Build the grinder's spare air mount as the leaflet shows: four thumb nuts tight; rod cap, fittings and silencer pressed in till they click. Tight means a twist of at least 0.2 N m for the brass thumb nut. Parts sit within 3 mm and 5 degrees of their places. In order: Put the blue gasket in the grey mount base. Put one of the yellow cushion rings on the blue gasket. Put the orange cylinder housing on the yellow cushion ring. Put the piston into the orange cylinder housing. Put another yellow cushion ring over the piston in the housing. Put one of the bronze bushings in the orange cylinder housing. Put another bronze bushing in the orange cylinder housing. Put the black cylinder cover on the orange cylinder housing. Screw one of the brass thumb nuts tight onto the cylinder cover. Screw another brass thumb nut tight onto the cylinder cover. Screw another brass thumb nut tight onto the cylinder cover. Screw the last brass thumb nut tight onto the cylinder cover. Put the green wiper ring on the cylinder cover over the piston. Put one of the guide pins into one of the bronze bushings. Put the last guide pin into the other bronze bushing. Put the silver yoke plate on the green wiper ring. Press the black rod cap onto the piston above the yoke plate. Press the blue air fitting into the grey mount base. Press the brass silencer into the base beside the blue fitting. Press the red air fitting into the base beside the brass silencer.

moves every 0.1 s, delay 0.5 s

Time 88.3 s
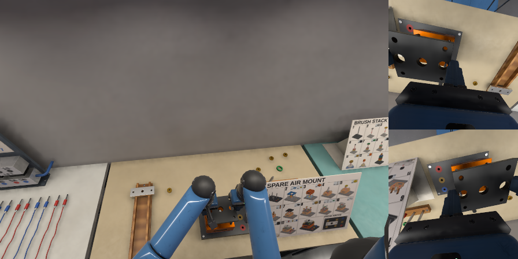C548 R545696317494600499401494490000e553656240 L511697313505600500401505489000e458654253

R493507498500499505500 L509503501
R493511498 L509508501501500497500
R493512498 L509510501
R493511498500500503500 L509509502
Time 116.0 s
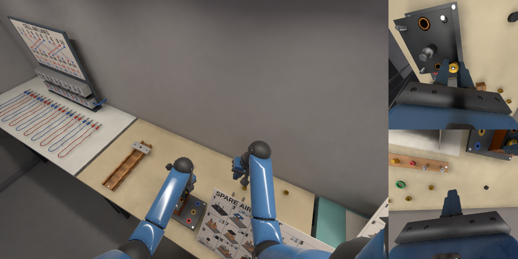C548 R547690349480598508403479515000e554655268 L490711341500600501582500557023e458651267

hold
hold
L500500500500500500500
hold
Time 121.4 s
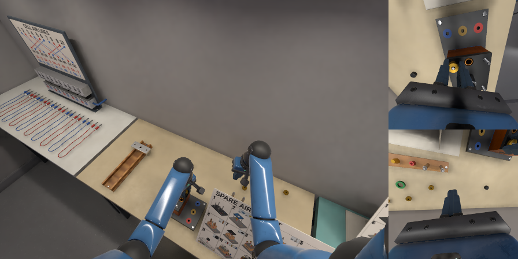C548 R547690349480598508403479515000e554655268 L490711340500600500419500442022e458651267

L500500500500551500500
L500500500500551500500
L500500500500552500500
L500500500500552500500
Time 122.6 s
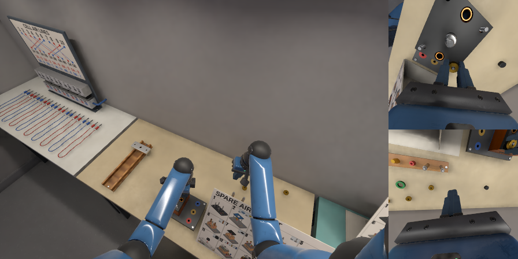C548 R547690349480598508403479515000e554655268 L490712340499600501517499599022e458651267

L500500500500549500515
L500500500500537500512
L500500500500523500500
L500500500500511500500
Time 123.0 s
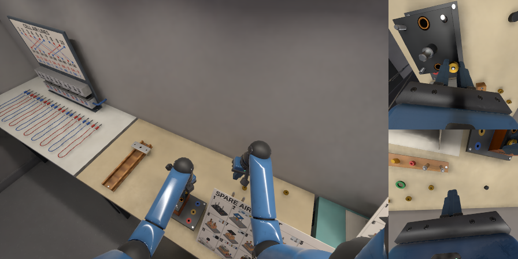C548 R547690349480598508403479515000e554655268 L490712340500600500582500558022e458651267

hold
hold
hold
hold
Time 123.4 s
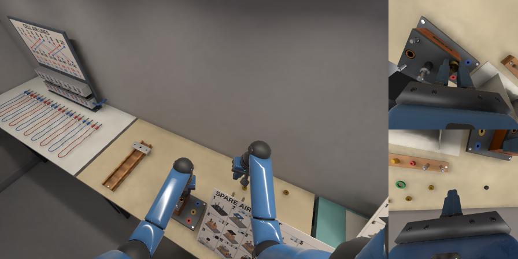C548 R547690349480598508403479515000e554655268 L490712340500600501600500492022e458651267

L500499500500491500500
L500499500500481500500
L500500500500467500500
L500500500500455500500
L500500500500450500500
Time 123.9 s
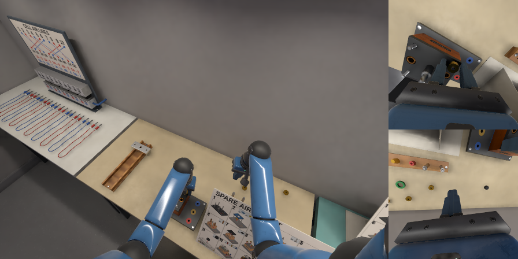C548 R547690349480598508403479515000e554655268 L490712340500600501598500482034e458651267

L500500499500449500500
L500500499500449500500
L500499500500448500500
L500499500500448500500
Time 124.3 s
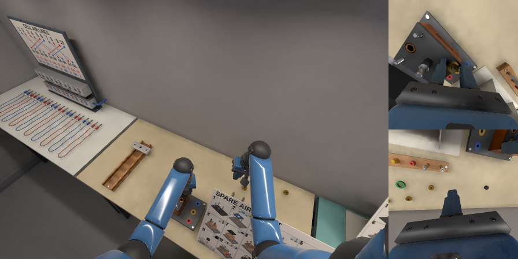C548 R547690349480598508403479515000e554655268 L490712340500600500598500521034e458651267

L500500500500449500500
L500500500500449500500
L500500500500449500500
L500500499500449500500
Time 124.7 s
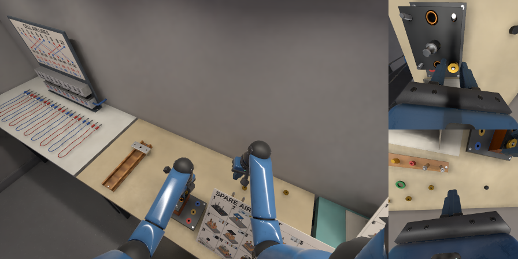C548 R547690349480598508403479515000e554655268 L490712340500600500555500584034e458651267

L500500499500448500500
L500499500500448500500
L500499500500449500500
L500500500500449500500
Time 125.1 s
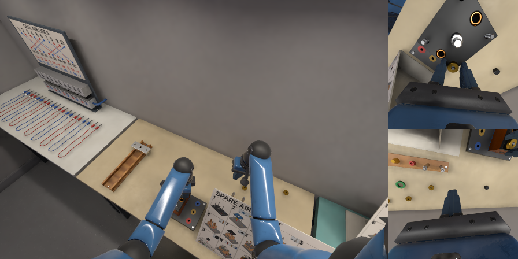C548 R547690349480598508403479515000e554655268 L490712340500600500479500598034e458651267

L500500500500449500500
L500500500500449500500
L500500500500448500500
L500499500500448500500
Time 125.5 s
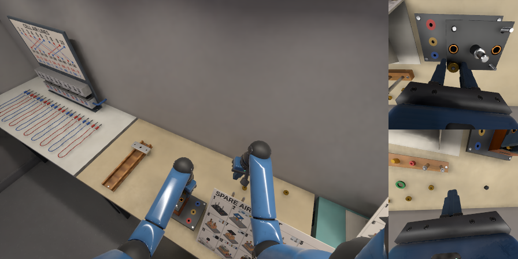C548 R547690349480598508403479515000e554655268 L490712340500600500416500554034e458651267

L500499500500449500500
L500500500500449500500
L500500500500449500500
L500500500500449500500
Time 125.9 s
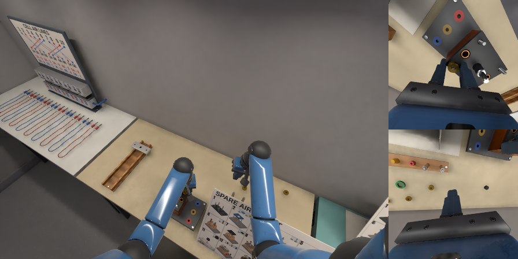C548 R547690349480598508403479515000e554655268 L490712340500600500402500478034e458651267

L500499500500449500500
L500499499500449500500
L500500499500448500500
L500500500500448500500
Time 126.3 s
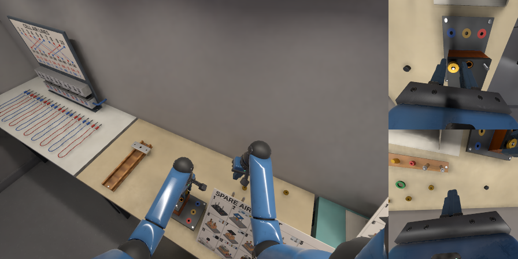C548 R547690349480598508403479515000e554655268 L490712340500600500447500415034e458651267

L500500500500451500483
L500500500500464500500
L500500500500479501500
L500500500500498501500
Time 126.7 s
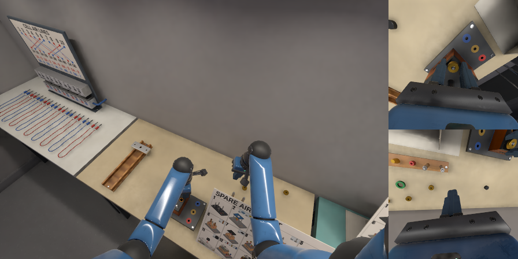C548 R547690349480598508403479515000e554655268 L490711340500600500522500402034e458651267

L500499500500515500500
L500500500501532500500
L500500500500545500500
L500500499500551500490
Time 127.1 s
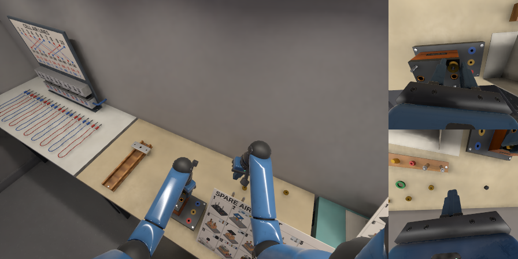C548 R547690349480598508403479515000e554655268 L490712340501600500575499434030e458651267

L500500499500551500500
L499500500500551500500
L499500500500552500500
L499500500500551500500
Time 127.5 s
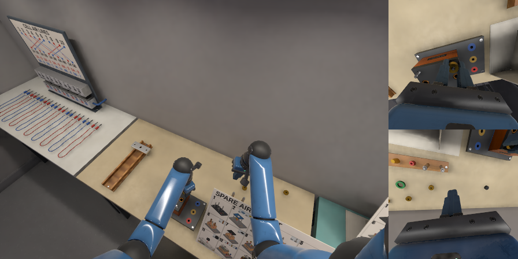C548 R547690349480598508403479515000e554655268 L490712340500600500551500414023e458651267

L499500500499551500500
L500500500499551500500
L500500500500551500500
L500500500500552500500
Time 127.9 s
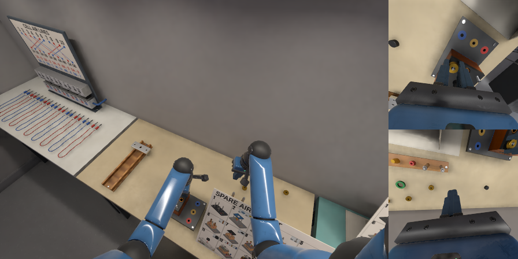C548 R547690349480598508403479515000e554655268 L490712340500600500475500403022e458651267

L500500501500552500500
L500500501500551500500
L500500501500551500500
L500500501500552500500
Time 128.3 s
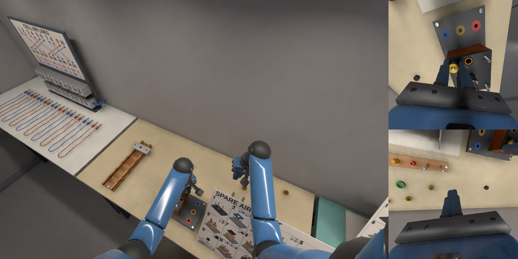C548 R547690349480598508403479515000e554655268 L490712340500600500414500449022e458651267

L500500501500552500500
L500500501500551500500
L501500500500551500500
L501500500500551500500
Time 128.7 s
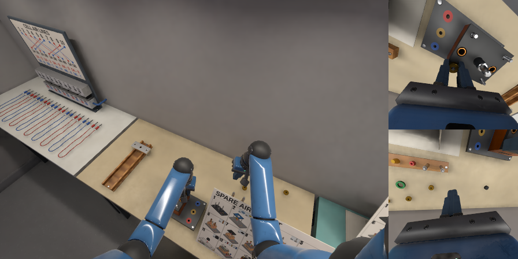C548 R547690349480598508403479515000e554655268 L490712340500600500403500526022e458651267

L501500500500551500500
L501500500500551500500
L501500500500552500500
L501500500500552500500
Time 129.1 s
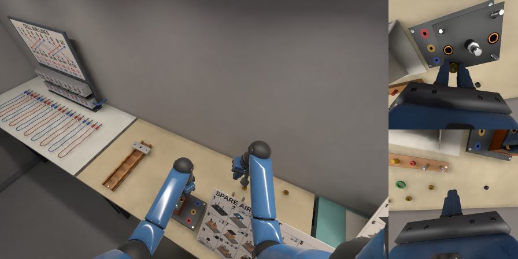C548 R547690349480598508403479515000e554655268 L490712340500600500450500587022e458651267

L501500500500551500500
L501500500500551500500
L501500499500551500500
L501500499500552500500
